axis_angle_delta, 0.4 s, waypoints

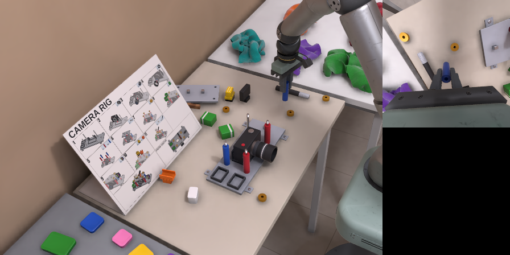R 470 -217 83, 0 0 -100, 26 97 0, 19. Base. Camera -24 941 1063, 47 -57 -68, -83 -55 -10

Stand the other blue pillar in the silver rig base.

position: 2.4 14.0 7.4; rotation: -0.45 0.89 -0.12 0.1; gripper: 1.4
base: 0.0 0.0 0.0
